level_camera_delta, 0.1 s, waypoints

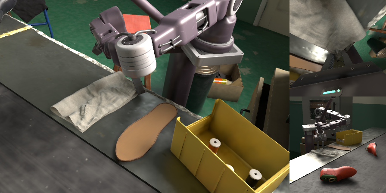R 48 582 747, 37 93 7, -21 1 98, 32. Camera 1380, 7 64 77, 99 -11 0

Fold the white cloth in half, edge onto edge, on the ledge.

R500501500500500500490
